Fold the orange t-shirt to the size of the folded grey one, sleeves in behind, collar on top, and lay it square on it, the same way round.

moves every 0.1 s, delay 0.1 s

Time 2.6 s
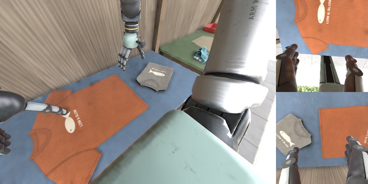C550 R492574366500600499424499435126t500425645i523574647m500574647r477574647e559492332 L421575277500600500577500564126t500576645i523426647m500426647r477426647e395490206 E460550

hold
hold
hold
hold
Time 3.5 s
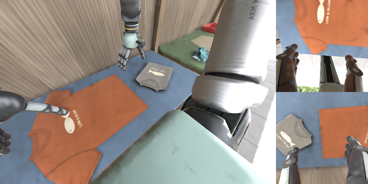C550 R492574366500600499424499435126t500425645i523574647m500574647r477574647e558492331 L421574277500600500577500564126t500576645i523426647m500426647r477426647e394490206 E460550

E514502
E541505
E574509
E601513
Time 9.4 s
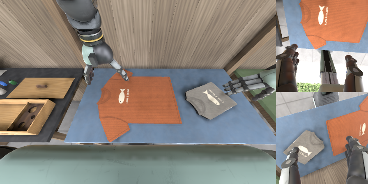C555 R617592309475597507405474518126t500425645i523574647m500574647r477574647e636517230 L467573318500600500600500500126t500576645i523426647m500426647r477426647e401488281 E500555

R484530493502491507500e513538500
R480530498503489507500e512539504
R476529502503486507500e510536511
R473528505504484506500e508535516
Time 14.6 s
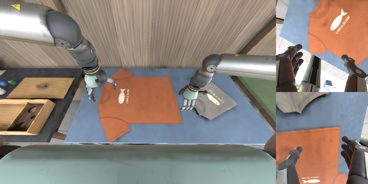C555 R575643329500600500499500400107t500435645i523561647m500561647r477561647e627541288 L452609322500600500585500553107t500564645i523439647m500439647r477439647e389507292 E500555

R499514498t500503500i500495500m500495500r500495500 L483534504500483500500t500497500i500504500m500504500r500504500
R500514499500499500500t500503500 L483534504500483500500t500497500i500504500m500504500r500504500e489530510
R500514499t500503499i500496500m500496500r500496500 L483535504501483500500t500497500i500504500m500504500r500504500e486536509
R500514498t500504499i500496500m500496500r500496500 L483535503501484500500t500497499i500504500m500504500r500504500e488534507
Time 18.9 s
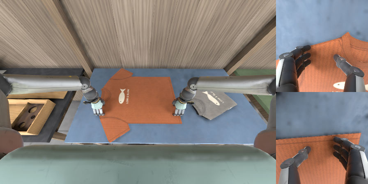C555 R574678330500600500499500400061t500460645i523539647m500539647r477539647e622560295 L426678330500600500500500600062t500541645i523461646m500461646r477461646e377561297 E500555

R500503499e500509499 L500504499
R501503499e500508499 L500503499
Re499506500 L500501499
hold
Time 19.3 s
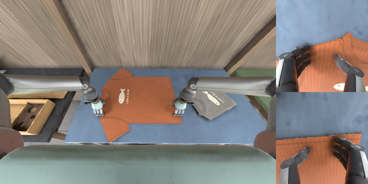C555 R574678330500600500500500400062t500460645i523539646m500539646r477539646e623562295 L426678331500600500500500600062t500541645i523461646m500461646r477461646e377561298 E500555

R500503499
hold
Lm500499501r500499501
R500503499499501499500t500499500 L500502499499500501500t500499500
R500503499498501499500t500501500i500498500m500498500r500498500 L500502500497500501500t500498500i500502500m500501500r500501500
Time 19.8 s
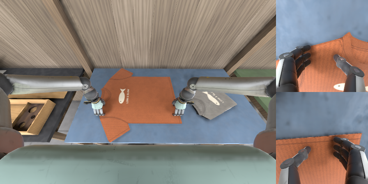C555 R574678331500600500500500400062t500460645i523539646m500539646r477539646e623562295 L426679331500600500500500600062t500541645i523461646m500461646r477461646e377561298 E500555

R501502499498500500500t500503500 Lt500496500m500502500r500502500
R501502498t500508499i500496500m500496500r500496500 Lt500492500i500504500m500505500r500505500
Rt500512499i500494500m500494500r500494500 Lt500488499i500506500m500507500r500507500
Rt500513498i500494499m500494499r500493499 L500502497t500487498i500507499m500507499r500507499
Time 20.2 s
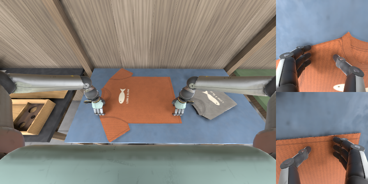C555 R574678331500600498499498400059t500461644i523537646m500537646r477538646e622562296 L426679331500600498500502600059t500539644i523463646m500463647r477462646e378561299 E500555

Rt500512498i500493499m500493499r500493499 Lt500488498i500507499m500507499r500507499
Ri500494500m500494500r500494500 Lt500492499m500506499r500506499
Rt500503500 Lt500497500i500503500m500504500r500504500
Rt500500501 Lt500500501
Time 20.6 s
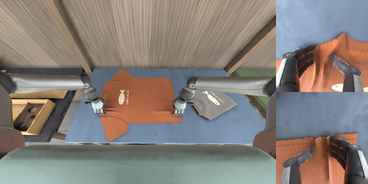C555 R574678330500600498499498400040t500473643i523530646m500530646r477531646e622562296 L426679331500600498501502600040t500528643i523471646m500470646r477470645e378561299 E500555

Lr500502501
Rt500498501i500500501m500499500r500499500 Lt500502502i500500501m500500501r500500501
Rt500497501m500500501 Lt500502502i500499501
Rt500496502r500500501 Lt500503502m500499501
Rt500498502i500499500r500499501 Lt500502501i500501500m500501500r500501500
Rt500500501m500499500 Lt500499500
Rt500504500i500496500m500497500r500497500 Lt500496500i500503500m500503500r500503500
Rt500507499i500495499m500495499r500496499 Lt500495500
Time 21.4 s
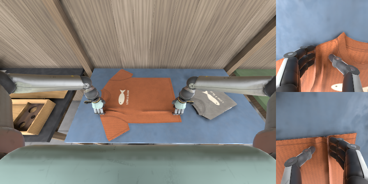C555 R574678331500600497499497400038t500473644i523528647m500529647r477529647e622562296 L426679331500600498501502600038t500527644i523472647m500472646r477472646e379561299 E500555

Rt500507499i500494499m500495499r500495499 Lt500494499i500504499m500504499r500504499
Rt500509498i500494499m500494499r500494499 Lt500490498i500506499m500506499r500506499
R501502498t500508498i500494499m500494499r500494499 Lt500490497i500506499m500506499r500506499
Rt500507498i500495499m500495499r500495499 Lt500490497i500506499m500506499r500506499
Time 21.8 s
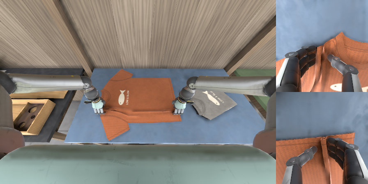C555 R574678331500600497499497400027t500479643i523523646m500524646r477525646e622562296 L426679331500600498501502600029t500522643i523476646m500476646r477475646e378561299 E500555

Rt500507498i500495499m500495499r500495499 Lt500491498i500506499m500506499r500506499
Rt500505500m500496500r500496500 Lt500494499
Rt500502500i500498500 Lt500498500m500503500r500503500
Rt500503500i500497500m500496500r500497500 Lt500499500i500502500m500503500r500503500
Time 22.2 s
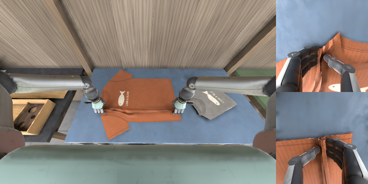C555 R574679330500600497499497400015t500486641i523518645m500519645r477520645e622562296 L426679331500600497501503600013t500513641i523483645m500482645r477481645e379562299 E500555

Rr500497500 Lt500500501m500502501r500502501
Rt500506499i500495500m500495500r500495500 Lt500496499i500503500m500504500r500504500
hold
Rt500509497i500494499m500493499r500494499 Lt500490497i500506499m500507499r500507499
Ri500495499r500495499
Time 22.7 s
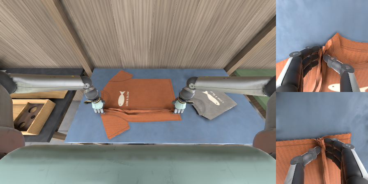C555 R574679330500600497499497400008t500490641i523513645m500515645r477515645e622562296 L426679331500600497501503600009t500511641i523485645m500485645r477484645e379562299 E500555

Rt500509497i500494499m500492498r500495499 Lt500488495i500507498m500508498r500508498
Rr500496499 Lm500508498
Rt500510496i500495499m500490498r500494499 Lt500488495i500507498m500510497r500507498
hold
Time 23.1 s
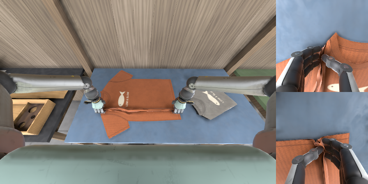C555 R574679330500600497499497400003t500493641i523509644m500514645r477511644e622562296 L426679331500600497501503600003t500508641i523489644m500487645r477489644e379562299 E500555

Rt500514493i500493497m500487496r500493498 Lt500485492i500508497m500511496r500508497
Ri500493497 Lt500484491i500508497m500512496r500509497
Rt500515492i500492497m500485495r500493497 Li500509497m500513496
Rt500515492 Lt500484491
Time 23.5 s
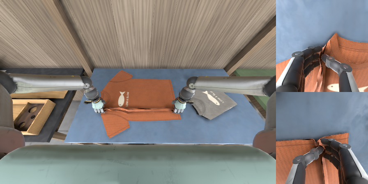C555 R574678330500600497499497400002t500495641i523506644m500515646r477507644e622562296 L426679331499600497501503600003t500507641i523490644m500487645r477490644e379562299 E500555

Lt500483491
Rm500484495 Lr500509497
Rt500516491r500494498
hold
Ri500494498 Li500509496m500514495r500509496
hold
hold
Ri500494497m500483494
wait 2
R502496498502500500500 L499494500502500500500
R503490498503500500500 L498488501503500500500
